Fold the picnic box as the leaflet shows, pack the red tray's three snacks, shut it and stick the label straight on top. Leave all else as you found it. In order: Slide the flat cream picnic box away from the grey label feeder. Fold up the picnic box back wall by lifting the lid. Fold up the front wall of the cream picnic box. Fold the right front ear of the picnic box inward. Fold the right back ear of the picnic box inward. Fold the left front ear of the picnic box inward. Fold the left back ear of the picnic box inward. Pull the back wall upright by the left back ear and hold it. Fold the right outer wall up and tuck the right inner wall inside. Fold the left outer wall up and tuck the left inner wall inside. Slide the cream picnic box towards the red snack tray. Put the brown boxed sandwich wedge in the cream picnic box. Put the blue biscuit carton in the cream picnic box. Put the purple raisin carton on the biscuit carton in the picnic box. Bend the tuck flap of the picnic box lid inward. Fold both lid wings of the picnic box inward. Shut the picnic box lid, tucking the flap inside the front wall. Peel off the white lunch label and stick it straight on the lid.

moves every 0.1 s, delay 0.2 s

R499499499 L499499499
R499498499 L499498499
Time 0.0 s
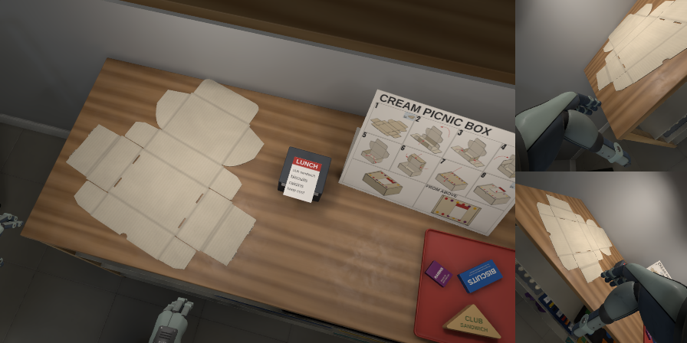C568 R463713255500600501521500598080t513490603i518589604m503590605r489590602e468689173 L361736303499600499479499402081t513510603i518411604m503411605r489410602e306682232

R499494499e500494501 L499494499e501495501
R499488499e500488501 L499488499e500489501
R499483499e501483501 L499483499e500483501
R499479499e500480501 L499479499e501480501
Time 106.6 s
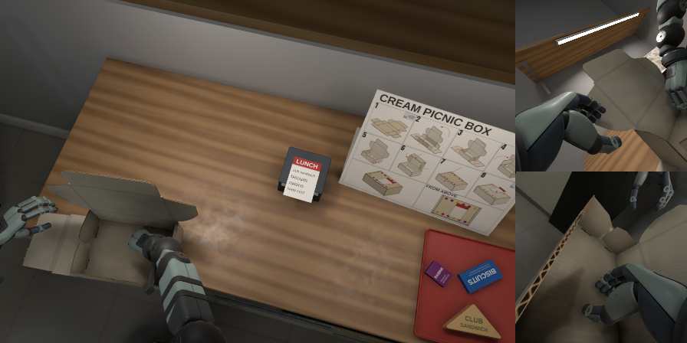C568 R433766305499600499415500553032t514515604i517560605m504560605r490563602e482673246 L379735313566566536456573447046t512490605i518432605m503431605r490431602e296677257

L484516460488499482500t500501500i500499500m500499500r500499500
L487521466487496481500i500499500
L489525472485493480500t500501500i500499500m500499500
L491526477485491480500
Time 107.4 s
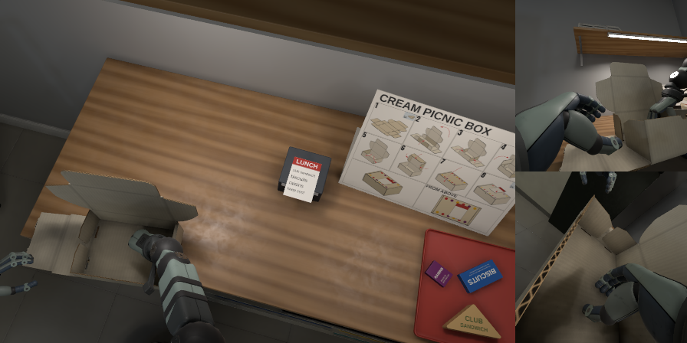C568 R433766305499600499415500553032t514516604i517560605m504560605r490563602e482674246 L369750287589534530504560420049t512491605i518430605m503430605r490429602e282708231

L497529485484490481500e512534463
L499532488483489482500
L502533493483490483500
L505534497483491484500
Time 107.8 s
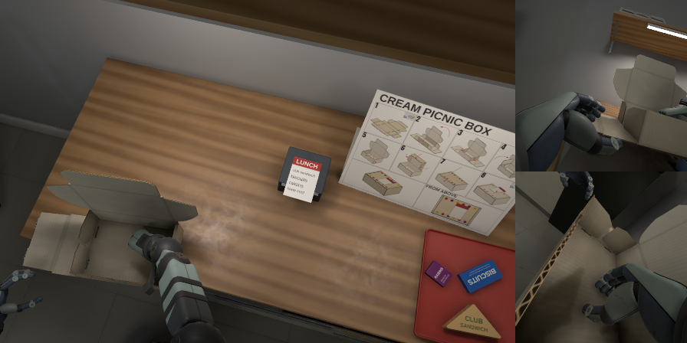C568 R433766305499600499415500553032t514516604i517560605m504561605r490563602e482674247 L367761280591516539532534412050t512492605i518429605m503429605r490429602e286725214

L506530502485492487500
L506519508490495492500
L506510516494498497500
L506503525
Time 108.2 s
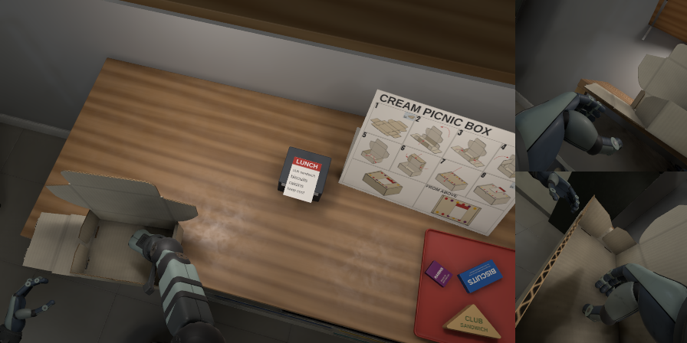C568 R433766305499600499415499553032t514516604i517560605m504561605r490563602e482674247 L368775280588506548548504412050t512492605i518429605m503429605r490429602e294738203

L506500526
L504500516500500500500
L501500505
hold
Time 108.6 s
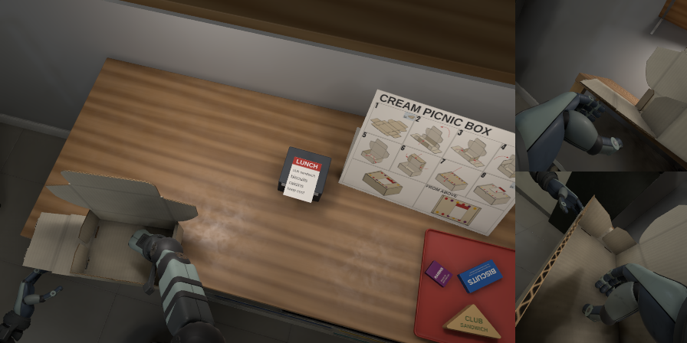C568 R433766305499600499415500553032t514516604i517560605m504561605r490563602e482674247 L371776289587507548549501413050t512492605i518429605m503429605r490429602e297742207

hold
L501500501
hold
L501494501501500501500t500501500
L500480500502502502500
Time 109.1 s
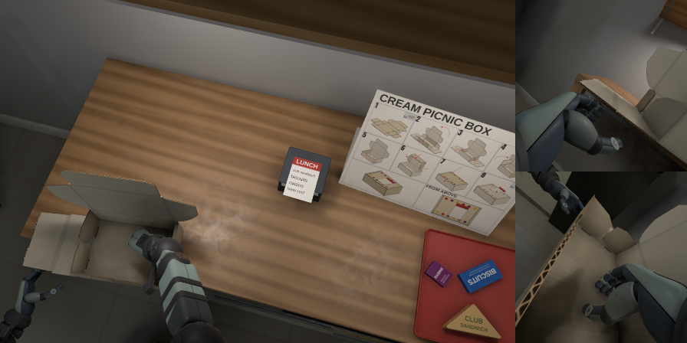C568 R433766305499600499415499553032t514516604i517560605m504561605r490563602e482674247 L371776289587507549549500413050t512492605i518429605m503429605r490429602e298742208

L499471501506505505500
L499473502512509510500
L499479502516513513500i500499500m500499500r500499500
L500482503518514514500
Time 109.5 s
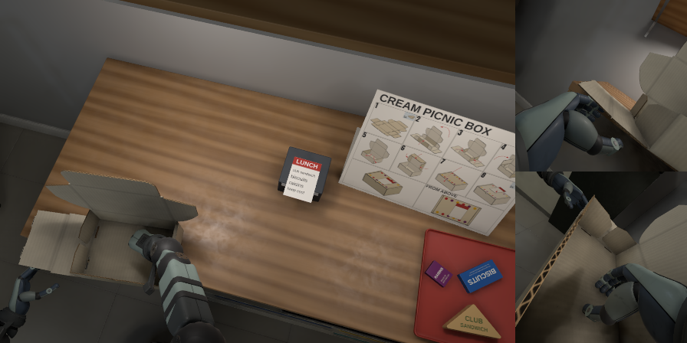C568 R433766305499600499415499553032t514516604i517560605m504561605r490563602e482674247 L370767289589509544543510410051t512493605i517429605m503429605r490429602e292735212

L501483503518514515500
L503484503518514515500i501498500
L504483503518514515500
L506484504518514515500i501498500
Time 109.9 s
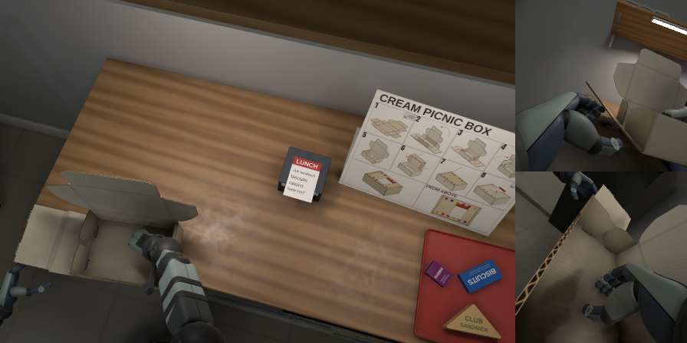C568 R433766305499600499415500553032t514516604i517560605m504561605r490563602e482674247 L370761290594517530522537410051t512493605i517429605m503428605r490428602e287728219

L508485504517515515500i501498500
L510485504518515515500
L512486504518514514500i501498500
L513487504517514514500i501498500e499486512
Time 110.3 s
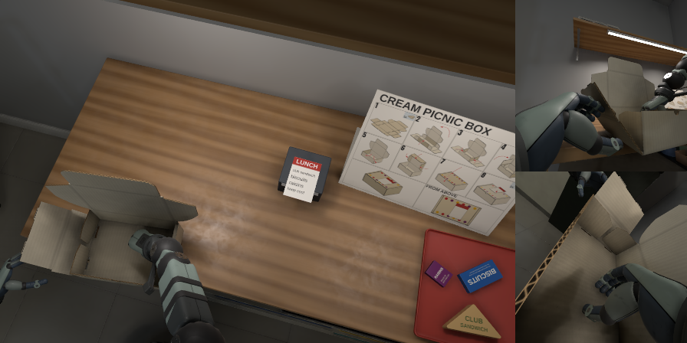C568 R433766305499600499415500553032t514516604i517560605m504561605r490563602e482674247 L372754291593532517492562422051t512493605i517429605m503428605r490428602e285717229

L515488504517514515500e500489510
L516490503517513515500i501498500e501495507
L515492503515512512500e502503504
L509496501508507507500e501505500
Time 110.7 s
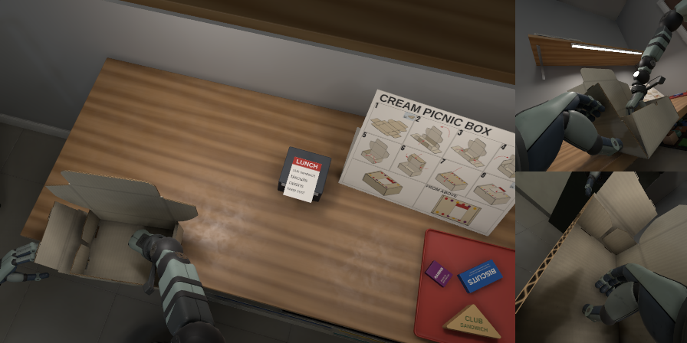C568 R433766305499600499415500553032t514516604i517560605m504561605r490563602e482674246 L378749292586551508459576449052t512493605i518428605m503428605r490428602e284710236

hold
L501500500
Li500499500
hold
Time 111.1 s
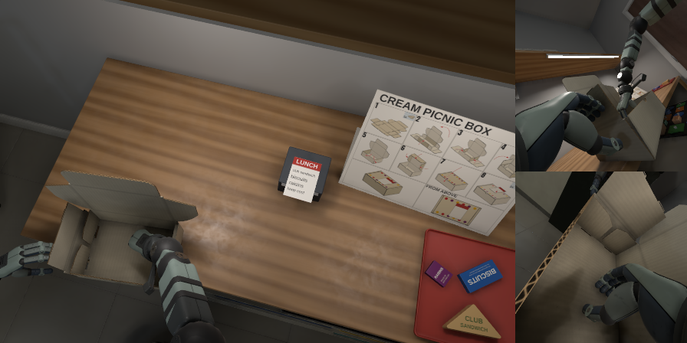C568 R433766305499600499415500553032t514516604i517560605m504561605r490563602e482674246 L381747293581558506449577462052t512493605i518427605m503428605r490428602e285711236

hold
L507495498496496508500e497480505
L514489495492492516500i499500500
L518489493493492518500e507433532
L519491494495493518500e515440532
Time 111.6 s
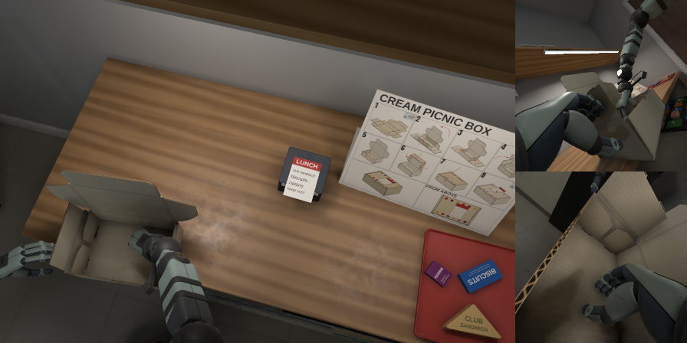C568 R432766305499600499415500553032t514515604i517560605m504560605r490563602e482674246 L382746292576564507444571456052t512493605i518427605m503428605r490428602e284708237

L518494497498495518500e517453526
L519496499501499518500
L517500501502506516500
L515504503502513515500i501496500
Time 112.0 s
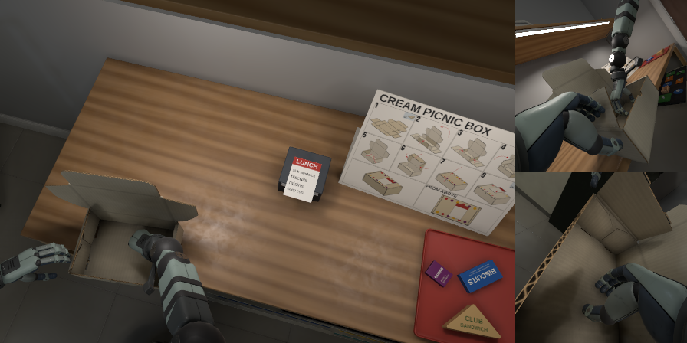C568 R433766305499600499415500553032t514515604i517560605m504560605r490563602e482674246 L390743290552585509430549448051t512493605i517431605m503428605r490428602e292679253

L513508505501517514500i502495500
L511509506500519514500
L509510507496519512500
L507512508491519510500i501497500
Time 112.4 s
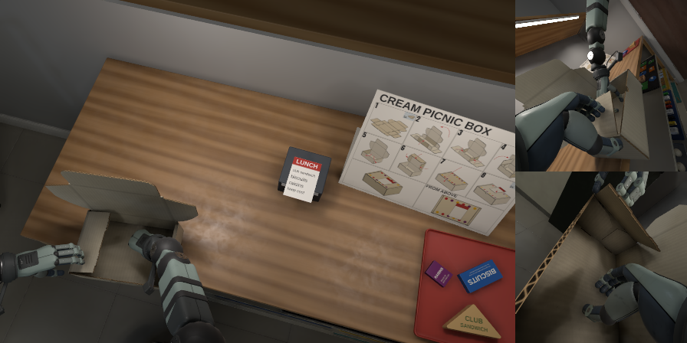C568 R433766305499600499415500553032t514516604i517560605m504560605r490563602e482674246 L395746291534594501411533468052t512493605i518428605m503428605r490428602e306665263

L505515509489519509500i500501500
L504516509490519509500i499502500m500498501
L503517508491518510500m500498501
L500519507491517511500
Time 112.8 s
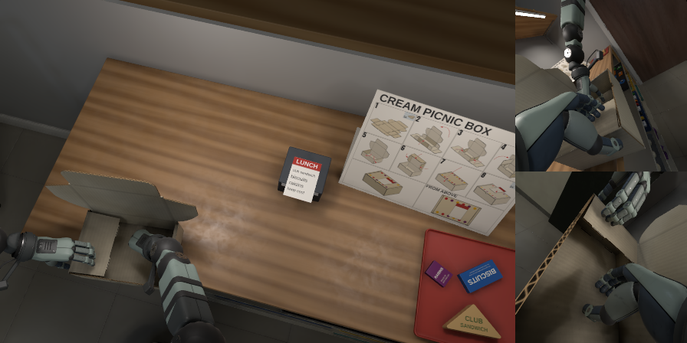C568 R433766305499600499415500553032t514516604i517560605m504561605r490563602e482674246 L397751293520596482402518489053t512493605i519426605m503429605r490428602e318663271

L492521506493515510500i500501500
L486521506496512507500t500499500i500502500r499500500
L487516505498507503500t500497500m500501500r500501500
Rt499505500 L492509503499503500500t501492500i500504500m500503500
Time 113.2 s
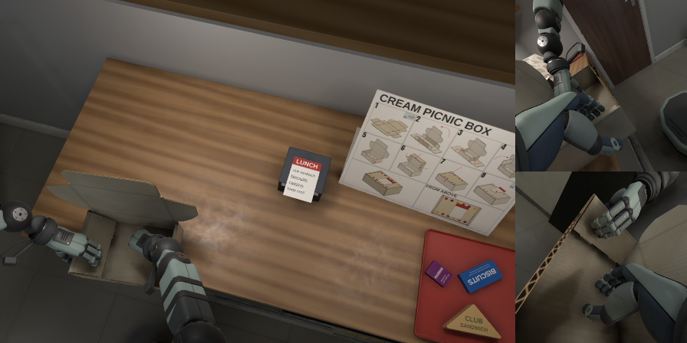C568 R433766305499600499415499553032t514516604i517560605m504561605r490563602e482673246 L394760296499595468401503514053t512493605i518428605m503427605r490427602e335667280

L496505501499500499500i500504500
L498504501499499499500t500492499i500506500m500504499
Ri500499500 L500503501499499499500t500492499i500508500m500506499r500502500
L500503500499500499500t500492499i500509500m500507500
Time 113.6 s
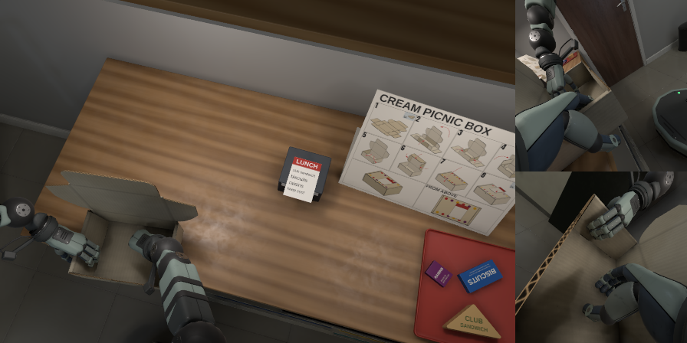C568 R433766305499600499415499553032t514516604i517560605m504561605r490563602e482673246 L392762297499594467401505517045t513486605i518429605m503428605r490427602e335669281

Rt499505500 L500502500t500492499i499509500m500507500r500502500
L500502501499499500500t500492499i499510499m500507500r500502500
Rt499504500 L501502500499499500500t500492498i499511499m500508499r500502500
Ri500501500 L500502500499500500500t501492498i500512498m500508499r500502500
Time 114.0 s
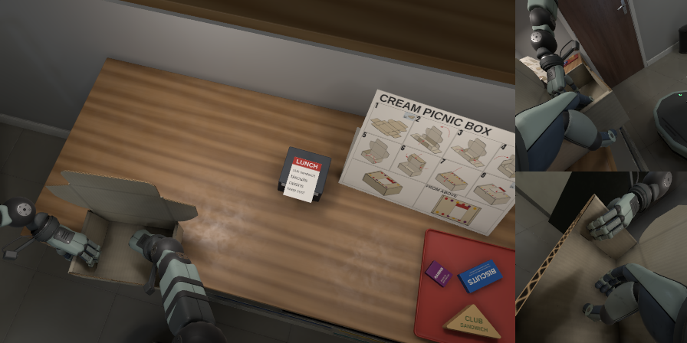C568 R433766305499600499415499553031t514517604i517559605m504561605r490563602e482674246 L393762296501594466402507517032t513477603i518434606m503432605r490429602e334670281

Rt499503500 L500502501t501492498i500512498m500508499r500502500
Lt501492498i500512498m500508499r500503500
L499501501t501490497
Lt501488496i499512498m500508499r500503500
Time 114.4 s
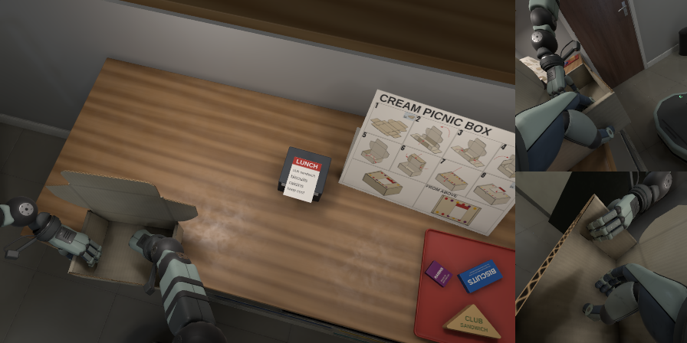C568 R433766305499600499415499553031t514517604i517560605m504561605r490563602e482674246 L394762296501594465402507517022t514472603i518438605m503437605r490431602e335671282

Rt499504500 Lt501486495i499513497r500503500
Rt499505500i500499500 L499500501t501485495m500508498r500503500
Lt501484494i500514497r500503500
Lt502482493i500515496m500509497r500503500
L498499501t502481492r500504499
Rt499504500i500501500 L498498501
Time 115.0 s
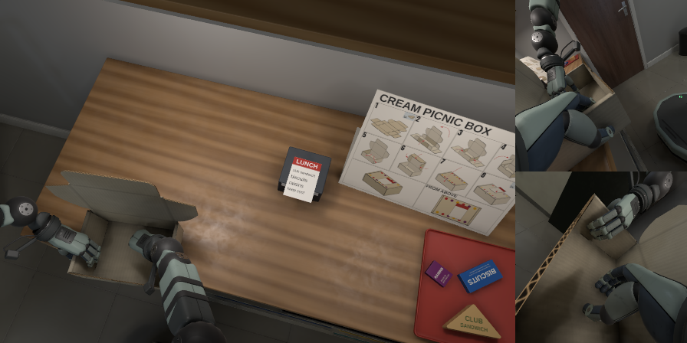C568 R433766305499600499415499553031t514516604i517559605m504561605r490563602e482674246 L394762296501594465402507517020t513472603i518440605m503438605r490436602e335671281

Rt499503500 L499497501t502480491i499516495m501510497r500503499
Lt502479491i499518495m501511497r500503500
L499497501t503478490
Rt499504500 Lt503476489i499518495m500511497r500503500
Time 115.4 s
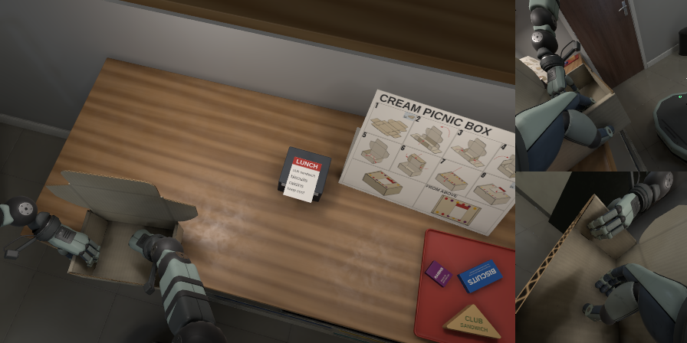C568 R433766305499600499415499553032t514516604i517560605m504561605r490563602e482673246 L394762296501593465402507517019t513471603i518441605m503439605r490438602e335671281

Ri500499500 Lt504475488i499518494m500510497r500504499
Rt499505500 Lt504475487i500518494m500510497
Lt504474486i500518494r500503500
Lt505473485i500517494m500508497r500502500
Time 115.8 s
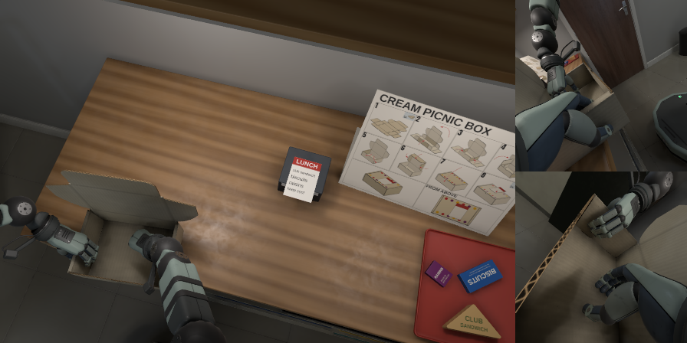C568 R433766305499600499415500553032t514516604i517560605m504561605r490563602e482673246 L393762296501593464402507516011t512468602i517446605m503445605r490442601e335670281

Rt499504500i500501500 Lt505473485i499516494m500507498r500503500
Lt505472484i499516494r500503500
Rt499503500m500501500 L503498500i499517493m501507498r500503500
L503503500t504474486i500516494m501506498
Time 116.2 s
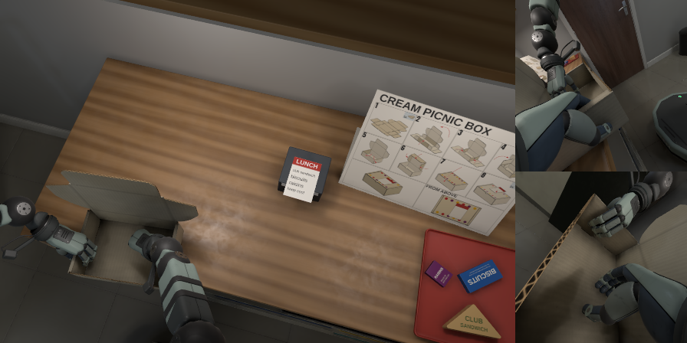C568 R433766305499600499415500553032t514515604i517560605m504560605r490563602e482673246 L393762296501593465402507516004t513466602i517450604m503449604r490445601e334670281

Rt499504500 L503509500t504478489i502513495m500505499r500502500
Rt499505500i500499501 L503514501t504481490i503511496m500503499
Rt500507499i500498500 L503518500t502483493m500505499
Rm500499500 L502521499t501484493i500510496m500504498
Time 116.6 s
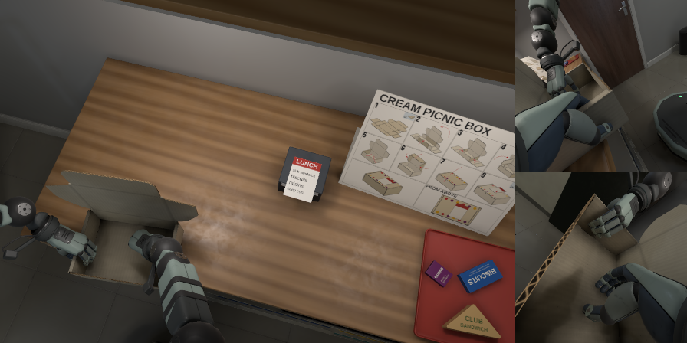C568 R433766305499600499415500553032t513516604i517560605m504561604r490563602e482674247 L393763297501594465402508517004t514467602i517450604m503450604r490448601e335671282

L501521498t500484494i500509497m500503499
Rt500506500 L500522498t499484494i499507498
L499523498m500501500
L499523498t498484494i499506498
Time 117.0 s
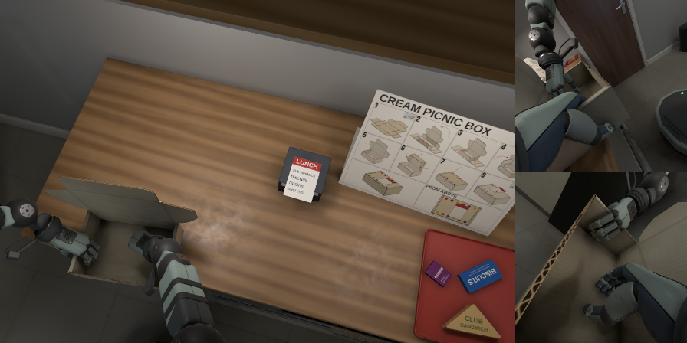C568 R433766304499600499415499553031t512517604i517561605m504560604r490563602e482674247 L394765297502595468402508518004t517469603i518453604m503452603r490449601e336673282

Rt501504500i501499500m500501500
Rt502502500i501500500 Li500505498
Rm500501501
Rt501501501i500501501m500501501 Lt497484494
Rt501500501
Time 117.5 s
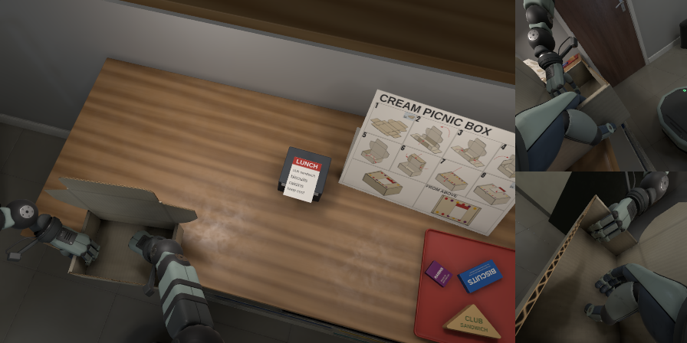C568 R433766304499600499415500553030t512518604i518560605m504561604r490563602e482674247 L394765297502595470402508518005t517470604i517453604m503453604r490449601e336673282

R502510499 L499520497
R501502498498501501500t501499500i500503500m500503500 L499516498495499502500
R500491498498501502500t501498500 L499510498497499501500
R501470499t501495500i500505500m500504500r500503500 L499505499498500500500
R503452500t500497500i500503500m500502500r500501500e507470485 L499501499499500500500
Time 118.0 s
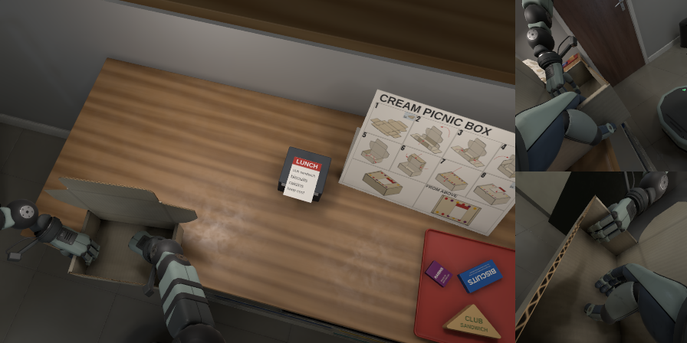C568 R433766303498600498416500554031t512518604i517561605m504562605r490563602e482674246 L394765298502596471402508518005t517470604i517453604m503453604r490449601e336672282

R504447498t500497500i500503500m500503500r500503500e507469483 L499501498t497486495
R509451495500501500500e508472482 L502501499t497487495i500508497
R524465492500504500500t500497500i500503500m500503500r500503500 L511501503499502500500
R539479488500506500500i500502500 L521501506499504500500t498486495i500509497m500503499
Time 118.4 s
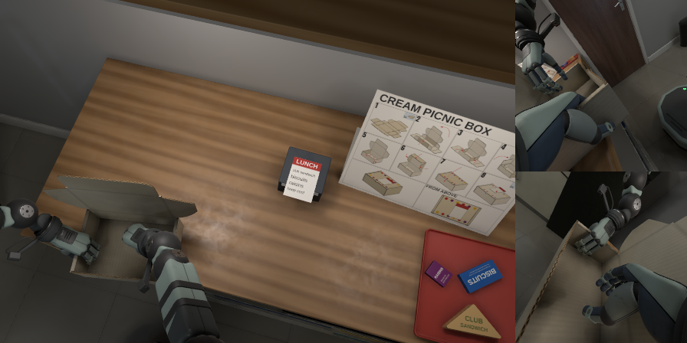C568 R434746303497600498416499554038t512514604i517565605m504565605r490565602e485662240 L394765298502596471402508519004t517468603i517451605m503451604r490449601e335671281

R549490487500507500500t500496500i500504500m500503500r500503500 L527501508499505500500
R549497487500508500500t500498500i500502500m500501500r500502500 L527501508500505500500
R541500487500511500500t500496500i500504500m500504500r500504500 L526502508500505500500
R533500489500514499500t500498500i500501500m500502500r500502500 L525502508500505500500
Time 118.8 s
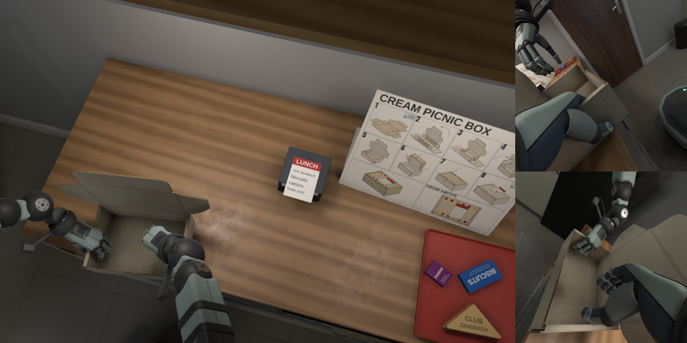C568 R451738299497600498421499562045t512511604i517568605m503568605r490568602e494655230 L403765301501595470403508524004t517468604i518451605m503451604r490449601e342674284

R530500490500516499500t500495500i500504500m500505500r500504500 L525501508500505500500
R530500490500517500500t500499500i500501500m500501500r500501500 L522501508500505500500
R531500490500517500500t501496500i500504500m500504500r500504500e515502482 L513501504
R532500490500517500500t501499500i500501500m500501500r500501500e514502482 L505501500
